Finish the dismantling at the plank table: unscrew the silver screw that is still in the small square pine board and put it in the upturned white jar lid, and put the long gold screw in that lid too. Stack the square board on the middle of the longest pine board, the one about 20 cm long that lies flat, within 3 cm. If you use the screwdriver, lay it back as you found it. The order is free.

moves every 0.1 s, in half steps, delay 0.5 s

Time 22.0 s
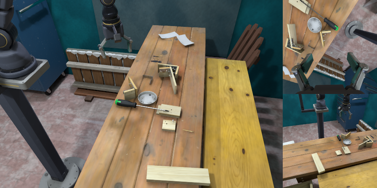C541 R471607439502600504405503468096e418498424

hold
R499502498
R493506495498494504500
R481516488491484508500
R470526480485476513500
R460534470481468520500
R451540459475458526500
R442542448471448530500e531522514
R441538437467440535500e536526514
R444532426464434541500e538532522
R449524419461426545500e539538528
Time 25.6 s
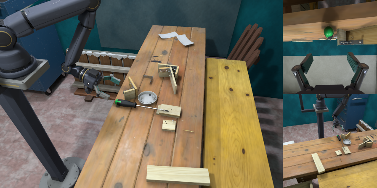C541 R465643425588537470533500595096e449557457

R499504498502500499460
R499510498501500497460
R499518498496500493460
R498526497497500490500
R498530497497500490460e486556524
R498530497496500489460e476554535
R499532498497500490462e482552524
R502530499498500492500
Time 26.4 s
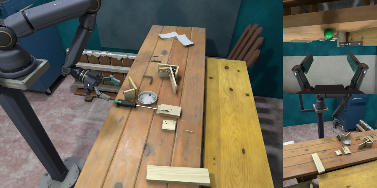C541 R465645425588536470532500595094e450559457

R504528500499500494500
R506526499499500494500
R510522497
R513518495
R511512496
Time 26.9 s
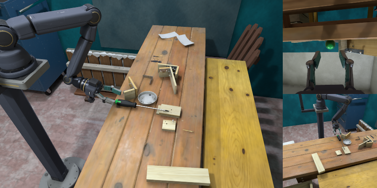C541 R465653424591526469532500595052e446574463

R508506498
hold
hold
R500500500500500500463
hold
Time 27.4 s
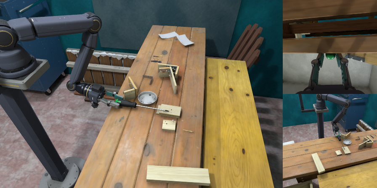C541 R468659424592522468532500595037e445582463

hold
hold
hold
hold
hold
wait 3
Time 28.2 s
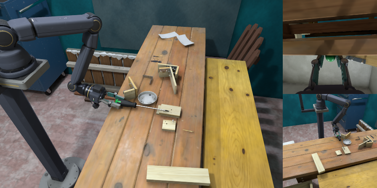C541 R468660423592522469532500595035e446582463

R499492498
R498482497
R502470492503506494500
R505462485507512489500e500474504
R509464479509518483500e494480510
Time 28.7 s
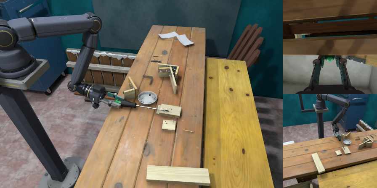C541 R468660423592522469532500595030e446582463

R510468473513522479500e502488499
R512472472514524476500e507490492
R512474472514524476500e499488503
R511474475516524475500e501486502
R511472480516524475500e510482490
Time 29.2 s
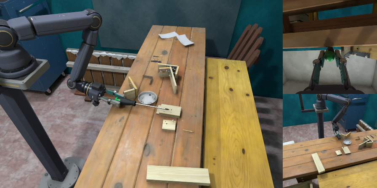C541 R469654422592520465536496593030e446577463

R513472479517526477500
R513474479515524478500
R513474483514522476500
R513474483516524475500
R513474483516524475500
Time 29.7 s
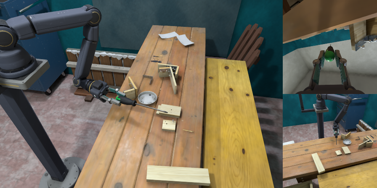C541 R472646414585506447553474581030e446574463

R514474485514522476500
R515474487514522476500
R514474488514524476500
R514474488516524475500
R514476488516522475500
